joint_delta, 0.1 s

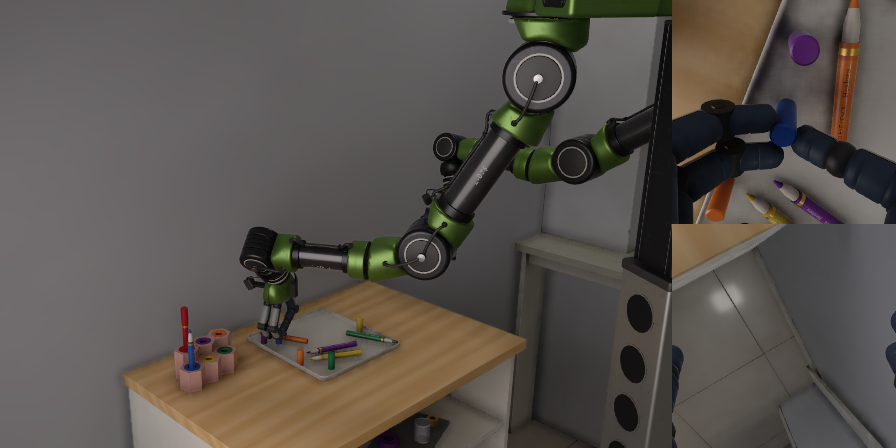R joints -30 48 44 15 -110 23, 640 131 150, 28 15 -95, 95 10 30, 126, tips 0 -75 146, 12 73 147, -12 73 147. L joints 56 23 67 40 -96 81, 430 603 35, 1 0 -100, 71 -71 0, 5, tips 0 13 129, 12 -13 131, -12 -7 130. Torso joints 711. Base. Camera -1053 940 781, 91 -28 -31, -30 -96 1

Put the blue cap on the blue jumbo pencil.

R500500501500500500500t500500500i500500500m500500500 L523507558505460547496t500499499i500503498m500499500 B500500500
